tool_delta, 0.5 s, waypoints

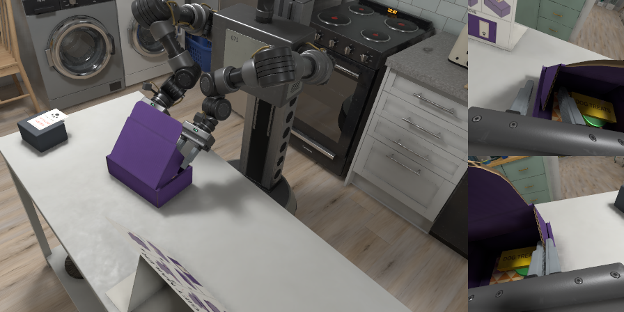R -271 795 1031, -56 44 -70, -78 1 63, 2. L -109 790 889, -52 55 -66, -79 -1 61, 42. Camera 918, 5 65 76, 100 -8 0

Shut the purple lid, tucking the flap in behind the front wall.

R500502500501500497499 L504490457501476497542
